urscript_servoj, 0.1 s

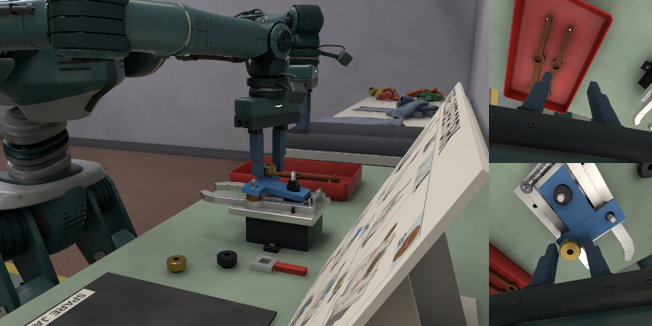R joints 90 10 -94 83 -90 86 -81, 465 18 106, 0 0 -100, -43 -90 0, 37. L joints 96 52 -93 103 -86 91 -122, 460 242 152, 0 0 -100, 14 -99 0, 51. Torso joints 426. Base. Camera 727 -672 294, -40 89 -24, 91 40 -2
servoj([1.5657, 0.1730, -1.6352, 1.4492, -1.5676, 1.5050, -1.4206]) # right
rq_move(169) # right
servoj([1.6712, 0.9124, -1.6261, 1.7991, -1.5064, 1.5798, -2.1206]) # left
rq_move(136) # left
set_torso([0.426])
set_base([0.000, 0.000, 0.0000])

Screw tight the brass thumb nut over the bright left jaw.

servoj([1.5636, 0.1728, -1.6324, 1.4488, -1.5699, 1.5074, -1.9354]) # right
